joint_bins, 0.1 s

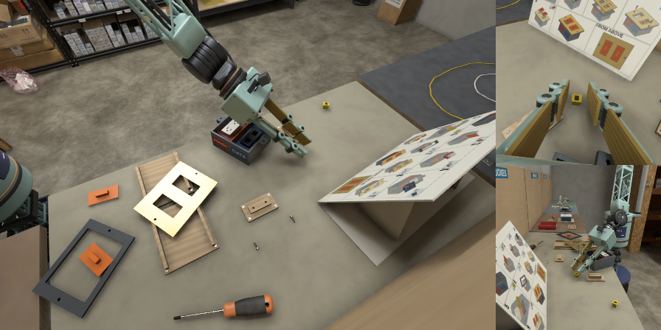R joints 19 57 92 -125 31 -32, 1015 -485 51, 52 -63 -58, -77 -64 0, 36. Torso joints 140. Base. Camera 689 -809 570, 25 52 -82, 89 -45 -1

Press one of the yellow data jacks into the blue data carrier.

128 129 128 127 129 130 52 128 128 128 128
